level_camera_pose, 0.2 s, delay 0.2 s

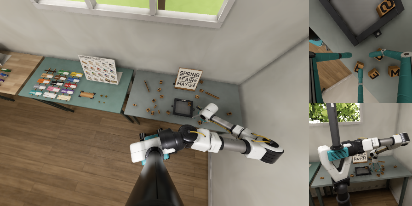R 447 1074 256, 0 100 1, 97 0 24, 57, tips 0 -35 180, 31 17 180, -30 17 180. Base. Camera 1124, -1 93 37, 100 1 0
R612768314500600501597500524057t500500500i500500500m500500500 B500500500

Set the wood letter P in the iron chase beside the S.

R617771301500600500593500537057
